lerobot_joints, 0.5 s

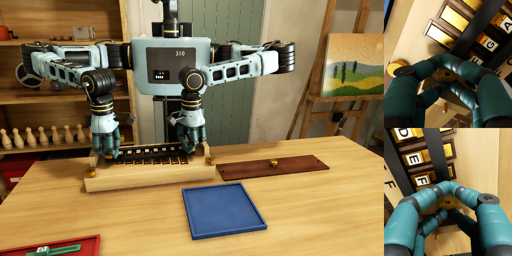R joints 96 49 -101 109 91 -83 63, 450 -182 82, 0 0 -100, 100 -6 0, 0, tips 20 -2 129, 19 4 131, -19 2 130, -19 -3 130. L joints 98 32 -102 110 -87 81 -62, 410 71 82, 0 0 -100, -75 -66 0, 0, tips 20 -1 127, 19 -8 132, -19 -1 129, -19 6 129. Torso joints 636. Base. Camera 1083 46 442, -92 4 -40, 4 100 1
{"right_j1.pos": 95.8, "right_j2.pos": 49.4, "right_j3.pos": -100.6, "right_j4.pos": 109.2, "right_j5.pos": 91.2, "right_j6.pos": -83.1, "right_j7.pos": 62.8, "right_grip.pos": 0, "right_thumb_x.pos": 19.9, "right_thumb_y.pos": -1.9, "right_thumb_z.pos": 129.4, "right_index_x.pos": 18.6, "right_index_y.pos": 4.1, "right_index_z.pos": 130.8, "right_middle_x.pos": -18.6, "right_middle_y.pos": 2.2, "right_middle_z.pos": 129.7, "right_ring_x.pos": -18.6, "right_ring_y.pos": -3.5, "right_ring_z.pos": 129.7, "left_j1.pos": 97.5, "left_j2.pos": 32.0, "left_j3.pos": -101.7, "left_j4.pos": 110.3, "left_j5.pos": -86.6, "left_j6.pos": 80.7, "left_j7.pos": -61.6, "left_grip.pos": 0, "left_thumb_x.pos": 19.8, "left_thumb_y.pos": -1.3, "left_thumb_z.pos": 126.9, "left_index_x.pos": 18.6, "left_index_y.pos": -7.9, "left_index_z.pos": 131.6, "left_middle_x.pos": -18.6, "left_middle_y.pos": -1.1, "left_middle_z.pos": 128.8, "left_ring_x.pos": -18.6, "left_ring_y.pos": 5.8, "left_ring_z.pos": 129.4, "t1.pos": 636.1, "forward.pos": 0.0, "left.pos": 0.0, "turn_left.pos": 0.0}

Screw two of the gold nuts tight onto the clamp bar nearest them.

{"right_j1.pos": 96.4, "right_j2.pos": 49.5, "right_j3.pos": -101.1, "right_j4.pos": 109.2, "right_j5.pos": 91.9, "right_j6.pos": -82.6, "right_j7.pos": 137.2, "right_grip.pos": 0, "right_thumb_x.pos": 18.8, "right_thumb_y.pos": 11.0, "right_thumb_z.pos": 122.3, "right_index_x.pos": 18.6, "right_index_y.pos": -19.5, "right_index_z.pos": 116.2, "right_middle_x.pos": -18.6, "right_middle_y.pos": -18.2, "right_middle_z.pos": 117.2, "right_ring_x.pos": -18.6, "right_ring_y.pos": 16.9, "right_ring_z.pos": 117.2, "left_j1.pos": 95.9, "left_j2.pos": 32.3, "left_j3.pos": -100.1, "left_j4.pos": 110.4, "left_j5.pos": -87.7, "left_j6.pos": 81.8, "left_j7.pos": -136.0, "left_grip.pos": 0, "left_thumb_x.pos": 19.0, "left_thumb_y.pos": -9.8, "left_thumb_z.pos": 121.8, "left_index_x.pos": 18.6, "left_index_y.pos": 17.1, "left_index_z.pos": 116.8, "left_middle_x.pos": -18.6, "left_middle_y.pos": 18.5, "left_middle_z.pos": 116.1, "left_ring_x.pos": -18.6, "left_ring_y.pos": -14.8, "left_ring_z.pos": 117.2, "t1.pos": 636.0, "forward.pos": 0.0, "left.pos": 0.0, "turn_left.pos": 0.0}
